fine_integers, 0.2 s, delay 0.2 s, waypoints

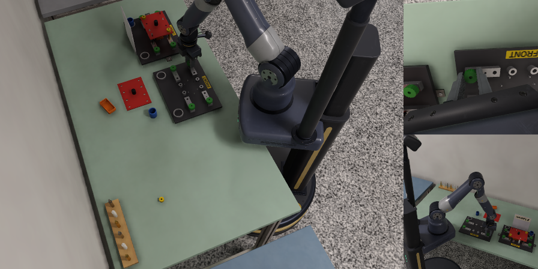R 404 -218 862, 0 0 -100, -69 72 0, 25. Base. Camera 214 857 2134, 6 -49 -87, -99 -12 -1
40410,-21810,86246,11655,-29162,48,2502,0,0,0

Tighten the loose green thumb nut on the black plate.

40608,-21785,86246,-1938,-31401,33,1477,2,26,-6
